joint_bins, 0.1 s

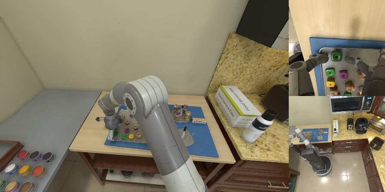R joints -32 37 5 96 -19 55 33, 530 336 26, 0 0 -100, 99 -15 0, 45, tips 0 -35 158, 30 125 157, 0 32 160, -30 125 157. Torso joints 733. Base. Head -2 39. Camera 26 154 754, 78 -3 -63, -4 -100 0

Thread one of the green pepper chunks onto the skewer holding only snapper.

128 128 128 128 128 128 128 62 128 132 128 128 128 128 128 123 128 128 128 128 128 128 128 128 128 128
